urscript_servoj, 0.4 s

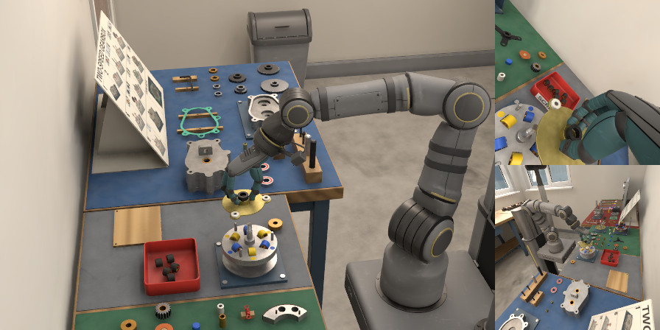R joints -30 -27 -42 119 -13 46 -9, 401 -100 150, 0 0 -100, 100 0 0, 19, tips 13 24 104, 21 54 105, 5 56 105. Torso joints 442. Base. Camera 547 993 979, -12 -82 -56, -99 15 -1
servoj([-0.5275, -0.4768, -0.7358, 2.0707, -0.2263, 0.8070, -0.1533])
rq_move(196)
set_thumb([0.013, 0.024, 0.104])
set_index([0.021, 0.054, 0.105])
set_middle([0.005, 0.056, 0.105])
set_torso([0.442])
set_base([0.000, 0.000, 0.0000])

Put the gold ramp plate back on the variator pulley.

servoj([-0.4589, -0.5020, -0.5802, 2.1852, -0.2696, 0.7503, -0.0078])
rq_move(243)
set_thumb([0.015, 0.039, 0.100])
set_index([0.019, 0.046, 0.103])
set_middle([0.005, 0.049, 0.102])
set_base([0.000, 0.000, -0.0001])
